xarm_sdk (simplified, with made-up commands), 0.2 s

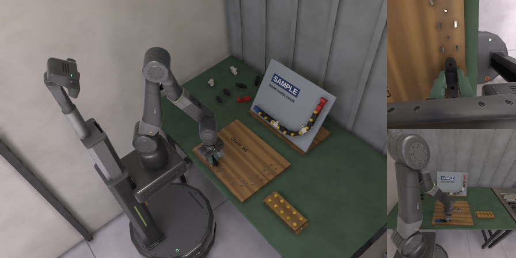R 264 -231 55, 0 1 -100, -100 0 0, 21. Base. Camera -204 -1047 1393, 29 59 -76, 80 -59 -15
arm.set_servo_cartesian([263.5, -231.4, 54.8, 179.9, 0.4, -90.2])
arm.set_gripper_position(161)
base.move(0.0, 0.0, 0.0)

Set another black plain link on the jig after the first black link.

arm.set_servo_cartesian([263.9, -233.0, 47.0, 180.2, 0.0, -90.5])
arm.set_gripper_position(92)
